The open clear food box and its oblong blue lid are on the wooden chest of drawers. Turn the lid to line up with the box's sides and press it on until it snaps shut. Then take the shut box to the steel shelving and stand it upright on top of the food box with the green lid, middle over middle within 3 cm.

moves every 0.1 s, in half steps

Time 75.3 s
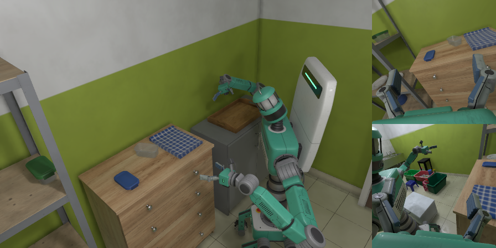C532 R549726689480511403412541523116e629759770 L511738519421507560561515578116e612780445

R503498500 L503498500
R503494500 L503494500
R503488500e500490500 L503488500e500490500
R503478500e500478500 L503478500e500478500
R503470500e500470500 L503468500e500468500
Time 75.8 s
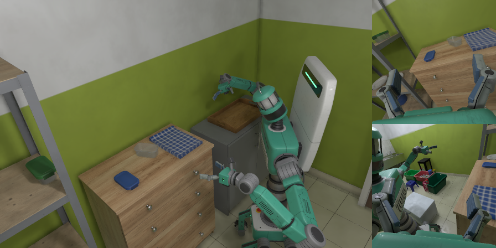C532 R549725689480511403412541523116e629757770 L511737519421507560561515578116e612778445

R503460500e498462499 L503460500e500464500
R503452500e497454500 L503452500e497456500
R503444500e497448500 L502444501e496448499
R503444500e498448499 L503442500e496446499
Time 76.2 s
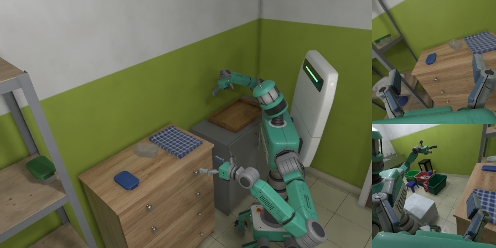C532 R549715689480511403412541523116e629748770 L511727519421507560561515578116e612769445

R503452500e498456499 L503452500e498456499
R503460500e498464499 L503462500e500464500
R502466501e499468502 L502466501e500466500
R502458501e500460500 L502458501e500460500
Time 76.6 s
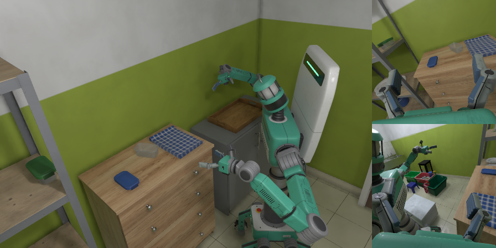C532 R549706689480511403412541523116e629740770 L511718519421507560561514578116e612761445

R503458500e500456500 L503454500e500458500
R504454498e500454500 L503452500e500454500
R503454500e500454500 L503454500e500454500
R503452500e498454499 L503452500e500452500
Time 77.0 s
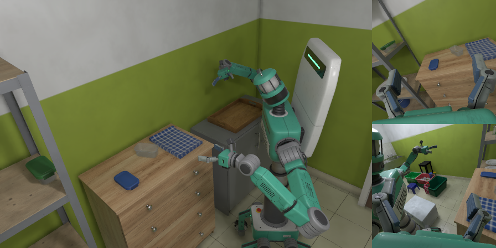C532 R549697689480511403412541523116e629730770 L511709519421507560561515578116e612751445

R503454500e498456499 L503454500e500456500
R503458500e500458500 L503456500e500458500
R503456500e500456500 L503456500e500456500
R503456500e500458500 L503458500e500458500
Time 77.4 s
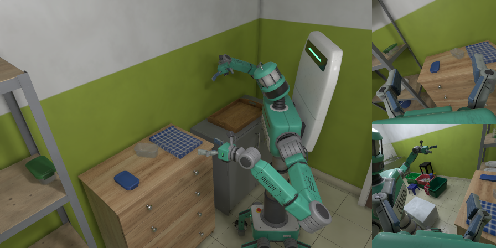C532 R549689689480511403412541523116e629721770 L511701519421507560561515578116e612742445

R503454500e497458500 L503456500e497458500
R503454500e498458499 L503454500e499456502
R503456500e500456500 L503454500e500456500
R504456501e500456500 L503454500e500456500
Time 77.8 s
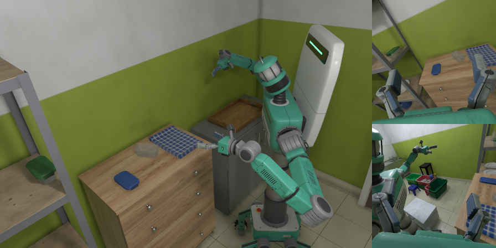C532 R549680689480511403412541523116e629712770 L511692519421507560561515578116e612734445

R504452501e500454500 L503452500e500454500
R503452500e500452500 L503452500e500452500
R503450500e498452499 L503452500e500452500
R503454500e498456499 L503454500e500456500
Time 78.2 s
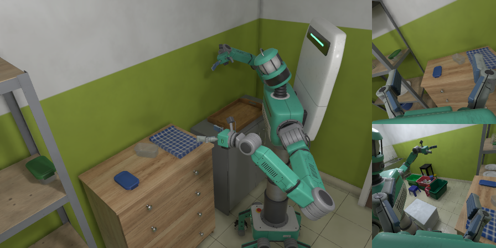C532 R549669689480511403412541523116e629703770 L511681519421507560561515578116e612724445

R503462500e500460500 L503460500e500460500
R503470500e502466501 L503468500e503466500
R503478500e502476501 L503478503e503476500
hold
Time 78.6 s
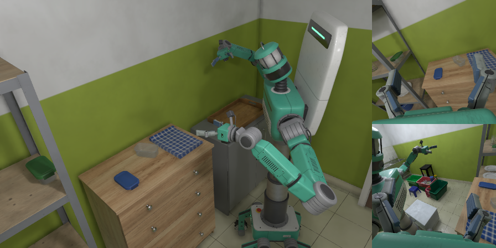C532 R549663689480511403412541523116e629696770 L511675519421507560561515578116e612717445

hold
hold
hold
hold
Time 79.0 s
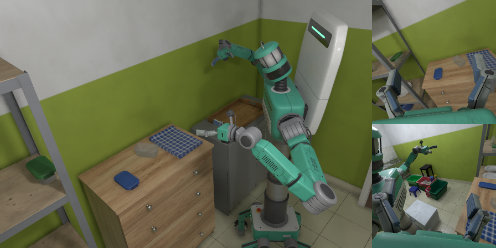C532 R549663689480511403412541523116e629696770 L511675519421507560561515578116e612717445

R500506503507500508500
R496518505513498519500
R491532508523496532500
R488544511531494541500
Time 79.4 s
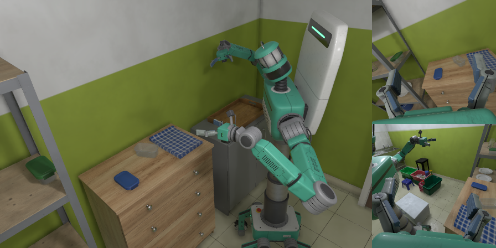C532 R547668691479519404406523525116e629696770 L511675519421507560561515578116e612717445

R486560514541492551500
R483568517546488558500
R482572522550482559500 L504496498
R484572526553476558500
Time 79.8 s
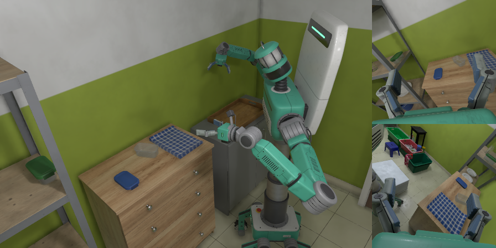C532 R543683695477541412404476514116e628695770 L511675519421507560561515578116e612717445

R486572527554472557500
R487570528553468556500
R490568531551464552500
R491568534551460549500
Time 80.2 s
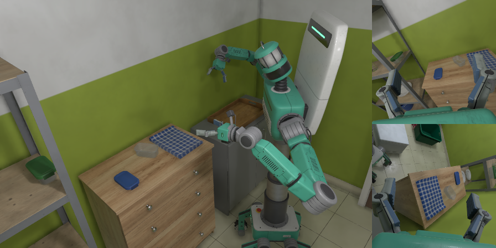C532 R540699701476562425422442477116e627694770 L511675519421507560561515578116e612717445

R492566535553456546500
R494564536553454543500
R495562537551450539500
R497560539551448536500
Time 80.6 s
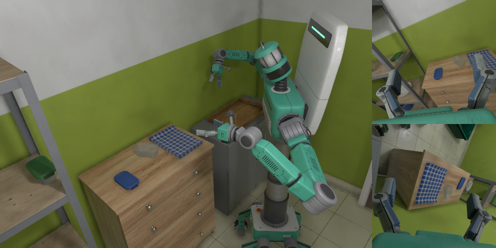C532 R538713709477580444457440432116e626694770 L511675519421507560561515578116e612717445

R496558540550444533500
R497556542549442529500
R499554543548440526500
R500552544548438523500
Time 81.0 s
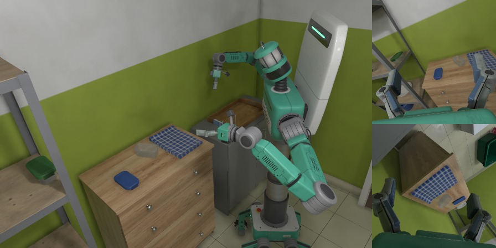C532 R537725718479591465503465406116e625694770 L511675519421507560561515578116e612717445

R499550546547436518500
R499548546547434515500
R501546547547434512500
R503544547546434507500
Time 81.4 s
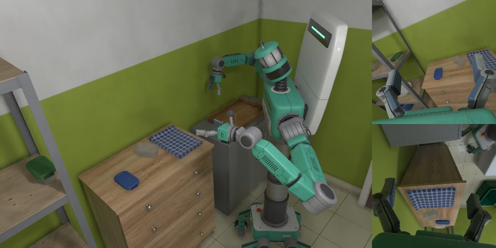C532 R536736728481597487550499413116e623694770 L511675519421507560561515578116e612717445

R503540547546432504500
R502538545544430500500e492506501
R501536547544432497500
R502536548543432494500
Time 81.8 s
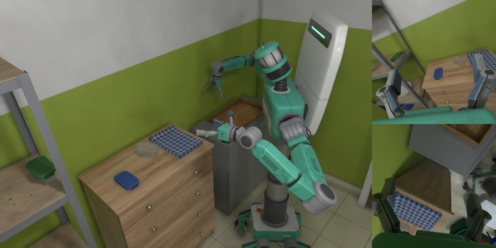C532 R536744736482598507582518446116e622695770 L511675519421507560561515578116e612717445

R502532548543432488500
R503532547543432486500
R502528545541432484500
R503526544541434482500
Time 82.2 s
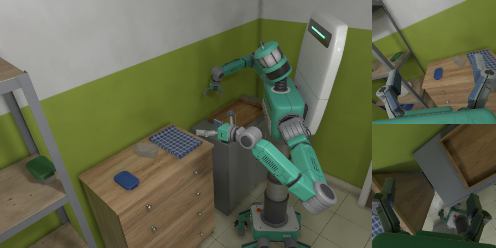C532 R536752747483594530598517504116e621695770 L511675519421507560561515578116e612717445

R504522539536444481500
R505516532529454483500
R502510523521466486500
R503506515515478491500
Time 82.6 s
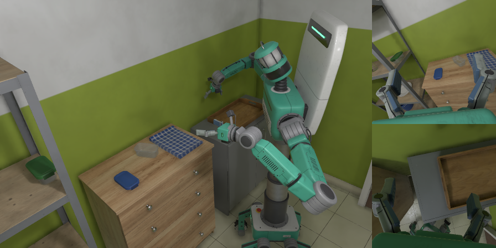C532 R536755754482589543593501536116e621696770 L511675519421507560561515578116e612717445

R502502507508488496500
hold
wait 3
R503496500
R504494501
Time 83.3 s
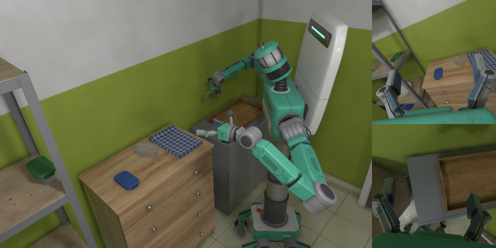C532 R536756754481588544592500539116e621696770 L511675519421507560561515578116e612717445

hold
hold
hold
hold
Re498484499
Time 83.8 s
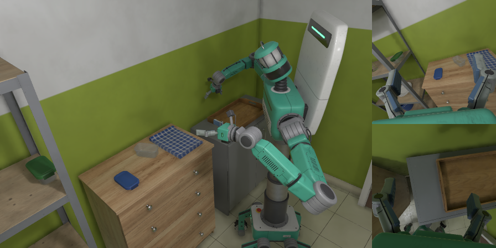C532 R537756754481588544592500539116e621696770 L511675519421507560561515578116e612717445

Re497474497
Re494464495
Re491458492
Re492452491
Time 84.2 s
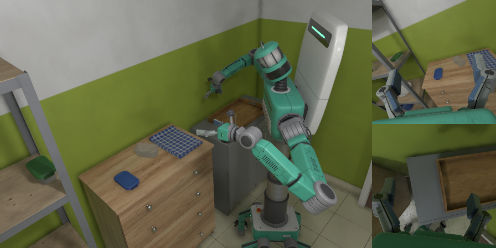C532 R537756754481588544592500539116e620690769 L511675519421507560561515578116e612717445

Re486446486
R504496498e485438483
Re484432479
Re488450483
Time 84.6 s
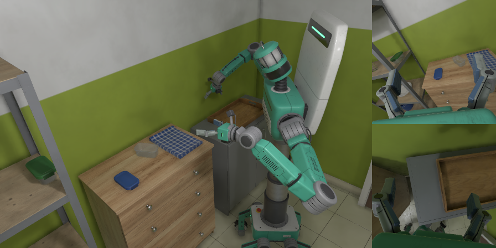C532 R537756754481588544592500539116e618677766 L511675519421507560561515578116e612717445

hold
hold
hold
hold
hold
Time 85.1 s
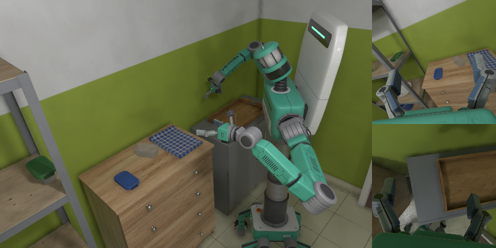C532 R537755754481588544592500539116e617675765 L511675519421507560561515578116e612717445

B502499505
B505498514
B509496525
B512494535
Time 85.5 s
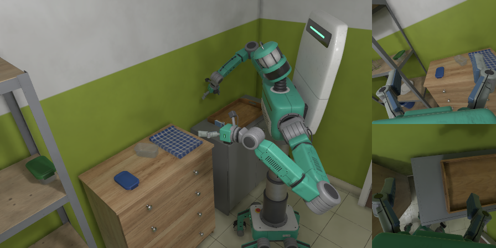C532 R532755752480588544591500542116e610675765 L513675516419507558559515580116e617717446

B516492546
B519491555
L502496504 B522490563
B525489570
